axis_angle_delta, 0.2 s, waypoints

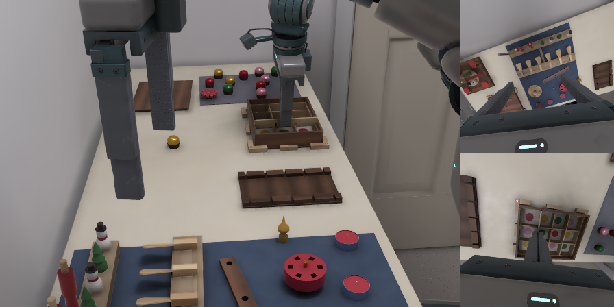R 461 -198 44, 2 -14 -99, 17 -98 14, 2. L 583 432 302, 0 0 -100, 0 -100 0, 128. Base. Camera 438 910 563, 11 -87 -48, -99 -12 -3

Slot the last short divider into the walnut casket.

right position: -0.2 0.2 -0.2; rotation: 0.05 0.97 -0.24 0.2; gripper: 0.0
left position: 0.0 0.0 0.0; rotation: 0.44 -0.90 -0.02 0.1
